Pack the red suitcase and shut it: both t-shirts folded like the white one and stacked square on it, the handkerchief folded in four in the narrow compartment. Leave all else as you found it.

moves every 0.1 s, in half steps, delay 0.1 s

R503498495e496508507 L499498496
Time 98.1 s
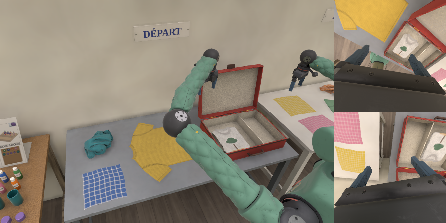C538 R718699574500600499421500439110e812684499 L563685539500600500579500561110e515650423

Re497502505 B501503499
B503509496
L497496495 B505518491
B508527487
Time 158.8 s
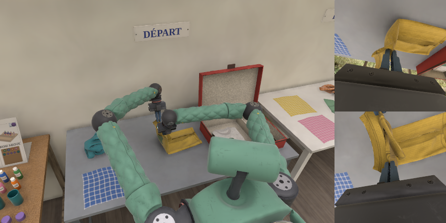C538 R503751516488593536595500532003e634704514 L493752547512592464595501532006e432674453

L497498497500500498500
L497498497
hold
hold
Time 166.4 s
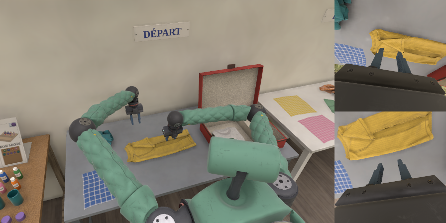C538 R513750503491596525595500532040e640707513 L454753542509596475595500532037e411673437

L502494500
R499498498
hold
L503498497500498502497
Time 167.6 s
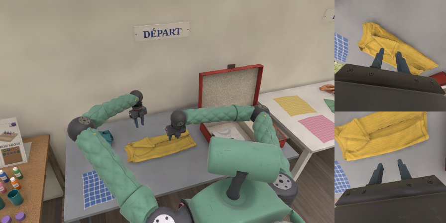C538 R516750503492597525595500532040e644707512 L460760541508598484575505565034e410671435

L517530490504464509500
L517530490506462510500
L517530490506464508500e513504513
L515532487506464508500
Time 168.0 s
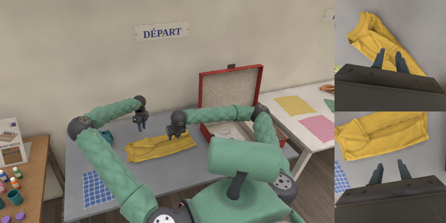C538 R516750504492597525595500532040e644708512 L464767539505599490554506584031e410670435

L517532488506462508500
L515534487505464505500
L516538485505464503500
L516544485505462503500
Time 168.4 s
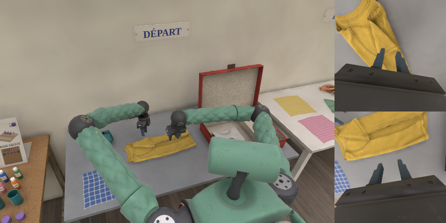C538 R516750503492597525595500532040e644708512 L467774537502600495529505596031e412669436

L516544485507462504500e501538513
Re496498501 L513544487507466504500e495550511
L509544490504478501500e501546515
L503538495
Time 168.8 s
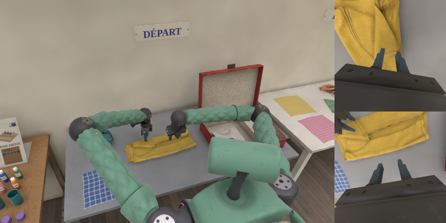C538 R516750504492597525595500532040e644706512 L470786534500600500500500600031e411675437

L500528498
L502520499
L502512499500500500497
L500506498500500500509
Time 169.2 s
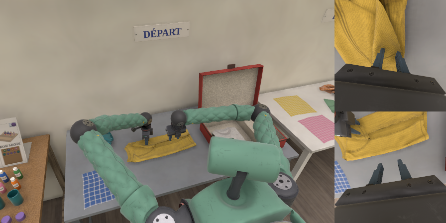C538 R516750504492597525595500532040e644706512 L470792534500600500499500600031e411677438

hold
hold
L500500498500500500490
L500500498500500500490
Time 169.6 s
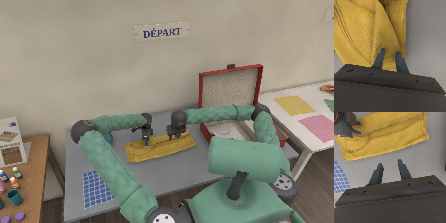C538 R516750503492597525595500532040e644706512 L470793534500600500499500600030e411678438

L501498496500500500490
hold
L500500498502500500504
L500500498502500500497
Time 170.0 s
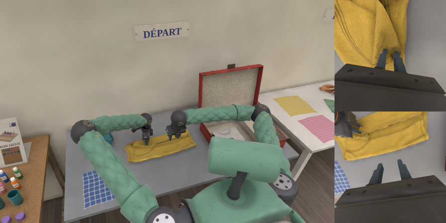C538 R516750504492597525595500532040e644706512 L470793534500600500499500600020e411678438

L501498496
hold
hold
L501498496500500500493
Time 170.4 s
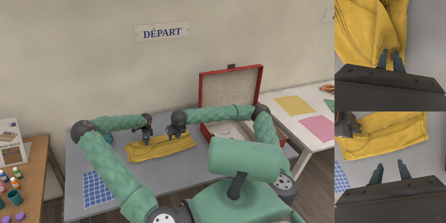C538 R516750504492597525595500532040e644706512 L470793534500600500499500600017e411678438

hold
L499500496500500500496
hold
L501498496500500500495
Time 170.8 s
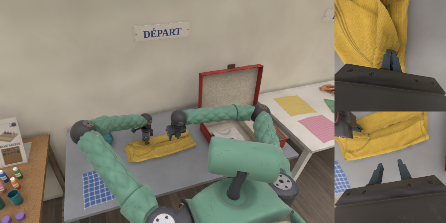C538 R516750504492597525595500532040e644706512 L470793533500600500499500600004e411678437

L501498496
hold
hold
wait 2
R515498506 L500486492504500501500
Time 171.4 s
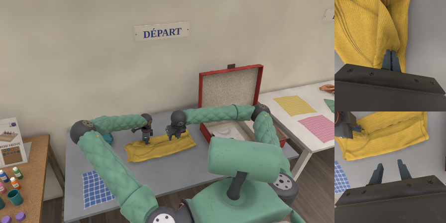C538 R516750504492597525595500532040e644706512 L471793533500600500499500600002e411678437

R533498516502500500500 L501472486508500500500
R551502527504500501500 L503462478512500501500
R565506536506500501500 L503460470516500500500
R571514540506500501500 L504466458520500501500e462504460
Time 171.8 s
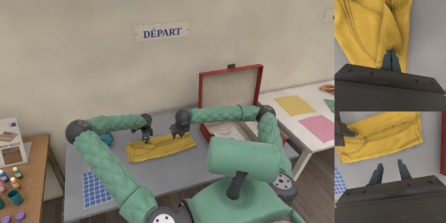C538 R524751508491596527595500532040e651707510 L471788530500600507499493600002e408674434

R568520541508500502500 L500476449522500501500e452518451
R562528542508500502500 L499490444523500499500
R558530543508500502500 L500500447523500499500
R555540544508500502500 L500514449520500501500e464534463
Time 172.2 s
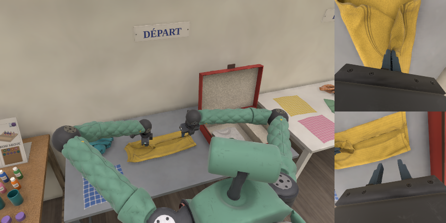C538 R538756517489594531595500532040e668709505 L471784519500597524499476597002e398673422

R549546543507500504500 L502520455518500500513e461556464
R540554540e538524480 L501520469508500500500e479546485
R532560538502500500500e524524485 L499514479496500499520
R525568535e511532490 L500506484488500499500
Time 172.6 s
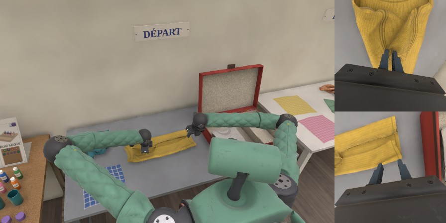C538 R548767527488593535595500532040e680714499 L471788512499594533499467594020e391679414

R518570527e506534493 L501504480482500500500
R512556519e497528497 L502502474480500499500
R505540512e494520501 L502502466478500499500
R501520504 L500500459477500501500
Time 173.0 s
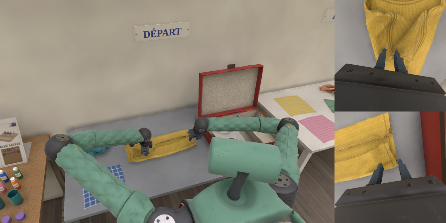C538 R551781533488593535595500532040e683719497 L471789507500598520499480598022e391679415

L499498454481500502500
L501498453484500500500
L501496453486500499500
L500490459488500499500
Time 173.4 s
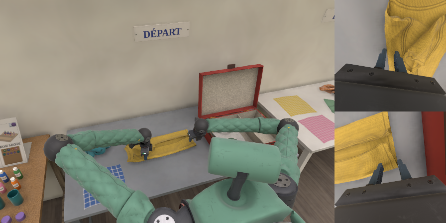C538 R552783533488593535595500532040e683720496 L471790497500600506499494600022e391678414

L499482469490500500503e502492500
L499468487492506500500
L501452502494512499508
L500430518495520497500
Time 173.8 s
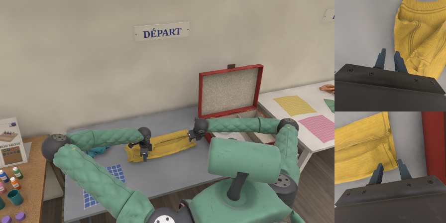C538 R552783533488593535595500532040e683720496 L471785493500600499502501600030e390676412

L499414529493528496500
L501416537491532496500e521478524
L506426545489534493505e525486533
L509432556490534491500e531494542
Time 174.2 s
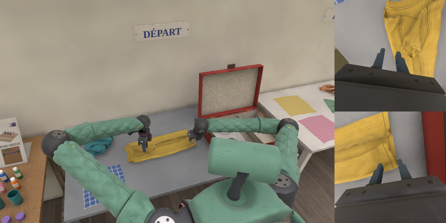C538 R552783533488593535595500532040e683720496 L472768500503600493522506597035e392670412

L512438562492534492500
L516442570492534492500
L520450573492534492504
L522458581492532492500
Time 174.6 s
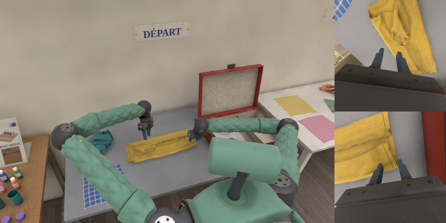C538 R552783533488593535595500532040e683720496 L475755516507598484550511586039e401669424

L523466584492532492500e569516582
L520478571493526494500
L515486551497518497500
L507494522499508498500
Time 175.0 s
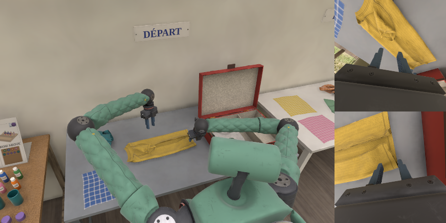C538 R552783533488593535595500532040e683720496 L479750531508597477565512575039e410670434

L501496504
hold
hold
hold
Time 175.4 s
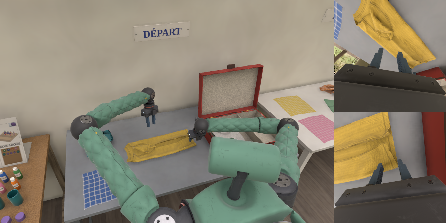C538 R551783533488593535595500532040e683720496 L480750533508597477566512574039e413671437

hold
R498498500 L499498498
L497498497
L497498497
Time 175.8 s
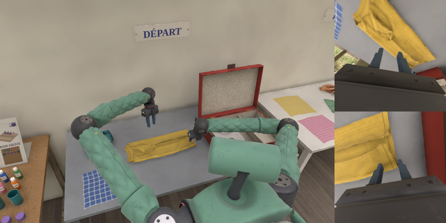C538 R552783533488593535595500532040e683720496 L480750533508597477566512574039e413671437

hold
hold
L491516502504508501500
L482540508508516500493
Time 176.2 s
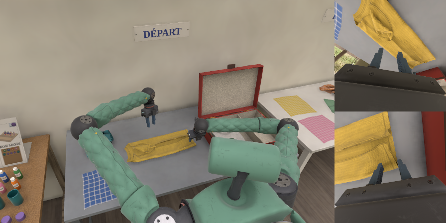C538 R551783533488593535595500532040e683720497 L479750533508597477567512574039e413671437

L472566512511522498500
L466584512515528499488e497550512
L467598509516532500500
L474594504516532500500
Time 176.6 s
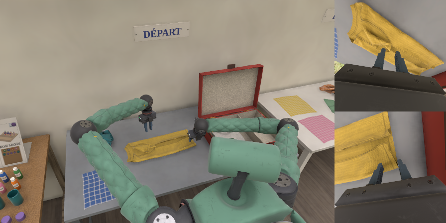C538 R551783534488593535595500532040e683720497 L474766536504599485579506561027e410678437

L480596499515530499500
L483594492514528501500e497554505
L492570482510520502500
L500542473506510501497
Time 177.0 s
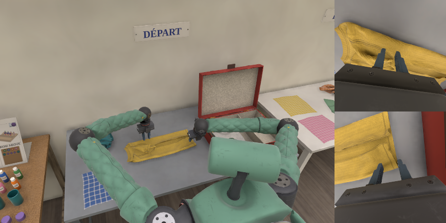C538 R551783533488593535595500532040e683720496 L470787536502600494590501543027e407688436

L507516461504502501497
L510504449506500501497
L511496445506500501500
L511496445506500501500
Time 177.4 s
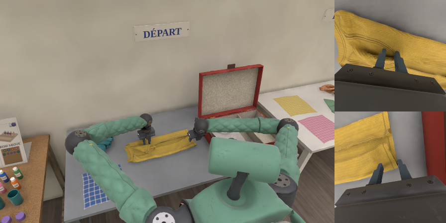C538 R551783533488593535595500532040e683720496 L472791526500600498591500540024e402689431

L511498445508500502500
L511498445508500502500e487494485
L513498447506500501500
L513496446506500501500
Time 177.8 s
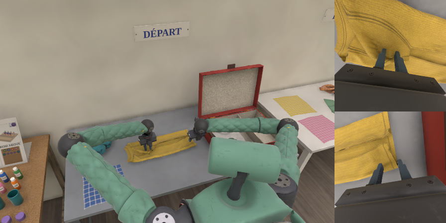C538 R551783533488593535595500532040e683720496 L474791516499600503592500540024e398687426

L511494445508500502500
L512488451508500502503
R499496498 L507474469502502500500
L504456491494502499506
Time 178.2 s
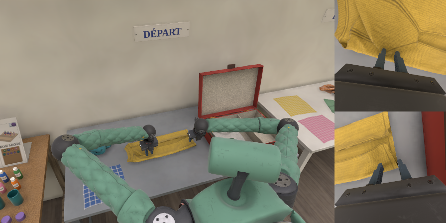C538 R551783533488593535595500532040e683720496 L477790506498600508592499540027e394685421

L506434510486504497500e517478516
L510420519482506496503e522472522
L515416530481506493500e529478532
L521418542480504491500e539486544
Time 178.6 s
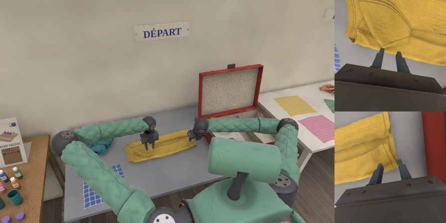C538 R551783533488593535595500532040e683720497 L479773510501600497593500537033e397678422

L525428551479504493500
L527436558481504493504
L530446563483502494500
L533452570485502494500
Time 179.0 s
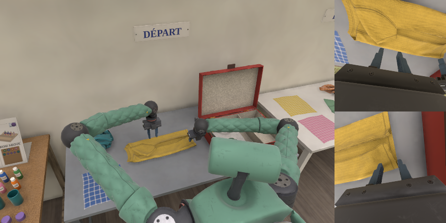C538 R551783533488593535595500532040e682720497 L484760522506598482594500534037e407675433

L534460572487502495500
L533468570487502495503e579512572
L527476558491502496500e569518562
L521484542494502499500e556520548
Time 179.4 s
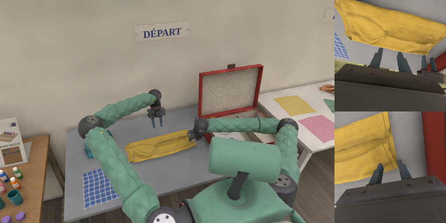C538 R551783534488593535595500532040e682720497 L492753537510596472595500533040e421676445

L507492520496502499500e538516532
Le521512517
hold
L499498496
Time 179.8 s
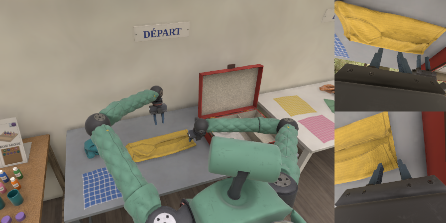C538 R551783533488593535595500532040e682720497 L493752540510595470595500532040e424676448

L504500501
R500500500 L531504518
R500502500500500502500 L560510533498500500500
R502502499 L575516541496500501500
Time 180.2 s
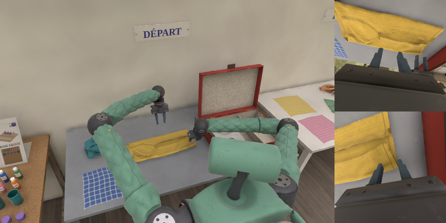C538 R551783534488593535595500532040e683720496 L498753543510595470595500532040e426677450

R502500499500498502500 L577522541e591536559
R499500498500498502500 L573526538498500500500e592536555
R499500498499500504500 L570530535498500500500
R499500498 L568536533498500501500
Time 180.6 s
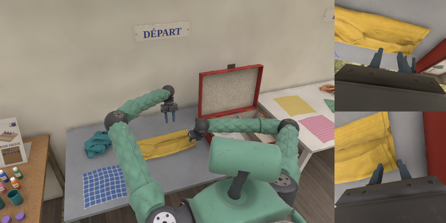C538 R552784534486593534594502533040e683721496 L513759552510594467595501532040e442682460

R500500498500500502500 L567542530498500501500
R499500498500498502500 L567546528498500500500
R500502498 L566550526498500500500
R500502498500500502500 L562550523498500501500
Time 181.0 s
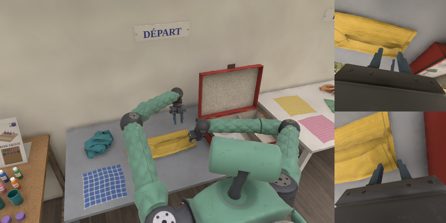C538 R552785534484593534594504533040e685721495 L530770560509593464595503532040e463693470

R500500498499500504500 L559554518497500503500
R500500498 L554562515499502504500
R499504498500500502500 L545566511499502504500e606562521
R498518500 L526558504499500504500
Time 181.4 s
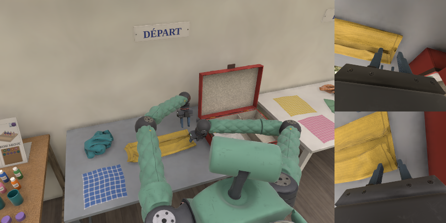C538 R552786534482593533594507533040e686722494 L542784564506592462595506531040e481703474

R499532498 L508544500
R499532498 L497534495
R497526497 L497526495
R499516498 L499514498
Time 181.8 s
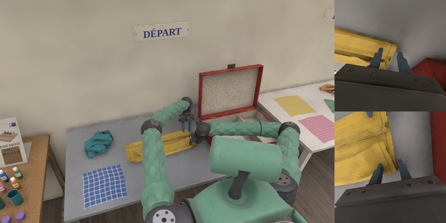C538 R552793534482593533594507533040e685726494 L543792565506592462595507531040e484708475

R500510498 L501510496
L499504496
R499504498500500500493 L497502495500500500493
R497506497
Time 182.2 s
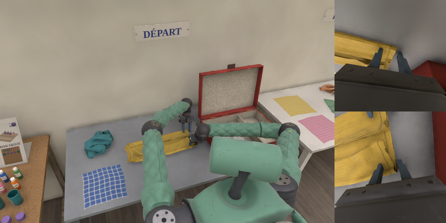C538 R552794534481592533594507533041e685726494 L543794565505592462595507531040e485709475

R495506497500500498486 L495502497500500500487
R495504497 L493502494
R497506497499500498490 L493502494500500498490
R495506497498500500490 L491502494500500498490
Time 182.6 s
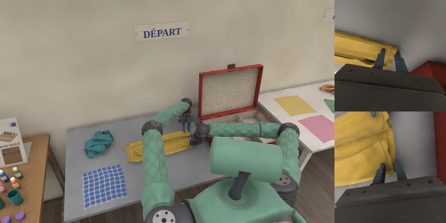C538 R551794534481592534594507533018e685727494 L543794564505592462595507531019e485709475

R495506497500500500494 L493502494500500500493
R495506497500500498500 L493502494
R495506497500500498494 L493502494502500500496
R493506496499500498494 L491502494
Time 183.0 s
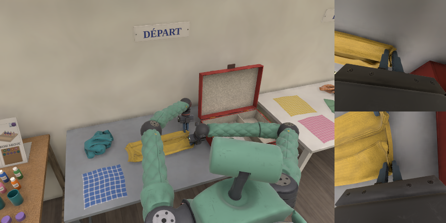C538 R551794534481592534594507533007e684727494 L541794564505592462595507531007e484709475

R493506494 L491504494
R493506494 L491504494
R493506494500500500500 L491502494
hold
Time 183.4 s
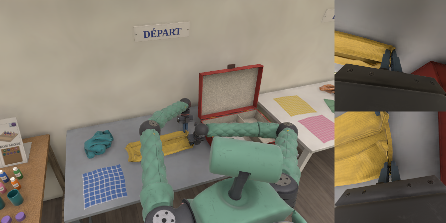C538 R550794533482592533594507533007e683727495 L540794564505593463595507531006e482708474

hold
hold
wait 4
R497480497500500498500 L495476495501500496500
R495456497501500494500e489476512 L494452492501500494500
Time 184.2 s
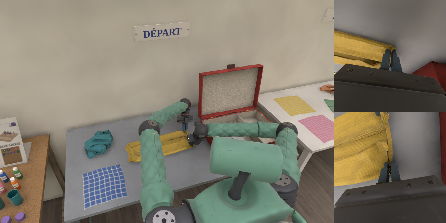C538 R549793533481592533594507533006e683727495 L540793563506593463595507531006e481708474

R489442495501502494500 L488440491501498494500
R484440490501502494500 L484440490501498494500
R479444487501502494500 L478444489501498494500
R476448488503502495490 L477446486501500494500
